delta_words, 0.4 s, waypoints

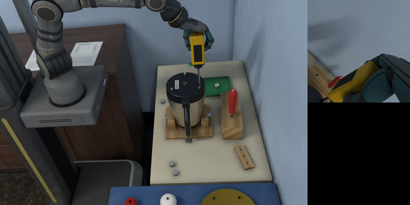R 69 577 876, 2 100 2, 100 -2 -5, 36, tips 12 12 104, 18 60 105, 4 61 105. Base. Camera 952, -9 67 74, 99 13 0

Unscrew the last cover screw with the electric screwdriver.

R left 2 up 1 away 3 tipaway 0 close 15t503535489i499477492m500487496 B500500500
